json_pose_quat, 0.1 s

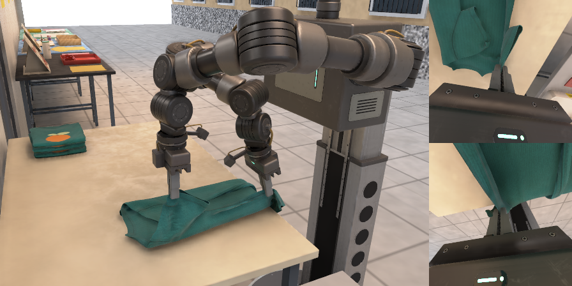R 263 73 66, -27 1 -96, -3 -100 0, 3. L 551 94 138, 0 0 -100, 3 100 0, 3. Base. Camera 831 863 583, -42 -83 -36, -90 45 1
{"right": {"position": [0.263, 0.073, 0.066], "rotation": [0.001, -0.990, 0.014, 0.139], "gripper": 0.003}, "left": {"position": [0.551, 0.094, 0.138], "rotation": [0.001, 0.014, 1.000, 0.000], "gripper": 0.003}, "base": [0.000, 0.000, 0.000]}

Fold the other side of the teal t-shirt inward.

{"right": {"position": [0.264, 0.062, 0.066], "rotation": [0.000, -0.990, 0.014, 0.139]}, "left": {"position": [0.552, 0.061, 0.136], "rotation": [0.001, 0.013, 1.000, 0.000]}}
